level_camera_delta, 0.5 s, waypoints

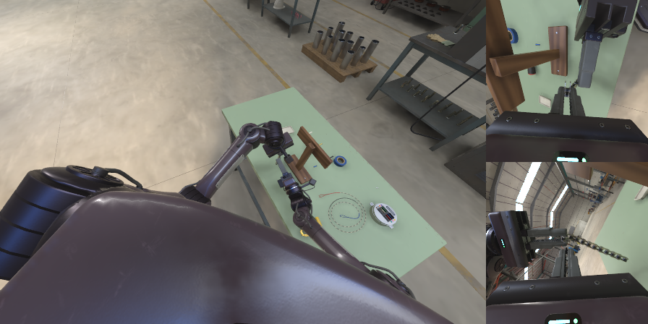R 163 636 378, -38 -22 90, 32 88 35, 3. L 173 610 408, 36 90 24, -86 42 -30, 9. Base. Camera 790, 0 86 51, 100 0 0

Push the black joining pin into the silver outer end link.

R504498503500500500497 L500500500500500500491 B500500500
